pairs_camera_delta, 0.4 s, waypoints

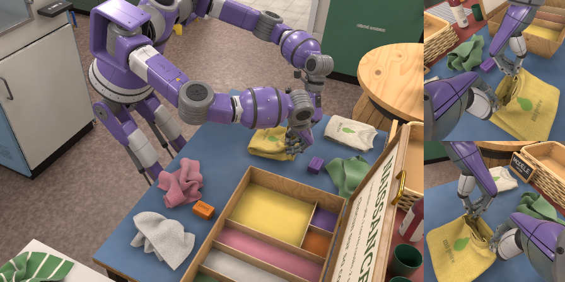R 246 13 1242, -47 50 73, 88 24 40, 0, tips 18 50 120, 23 59 126, 4 53 124, -12 50 122. L 289 -53 1319, -49 53 69, -45 -83 33, 0, tips 16 -50 120, 21 -61 127, 4 -46 121, -12 -49 122. Base. Camera 1699, 0 -75 -66

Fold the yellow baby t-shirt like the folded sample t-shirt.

R: position x=+10 y=+15 z=+7 rotation rx=+0.2 ry=-0.8 rz=+0.9 thumb thumb_x=+0 thumb_y=+11 thumb_z=-6 index index_x=-2 index_y=-16 index_z=-6 middle middle_x=+1 middle_y=-4 middle_z=-2 ring ring_x=+0 ring_y=+4 ring_z=+0 | L: position x=+11 y=+13 z=+8 rotation rx=+0.5 ry=-0.8 rz=+0.9 thumb thumb_x=+1 thumb_y=-11 thumb_z=-6 index index_x=-1 index_y=+19 index_z=-7 middle middle_x=+0 middle_y=-3 middle_z=+2 ring ring_x=-1 ring_y=-4 ring_z=+0 | base forward=+0 left=+0 turn_left=+0.0
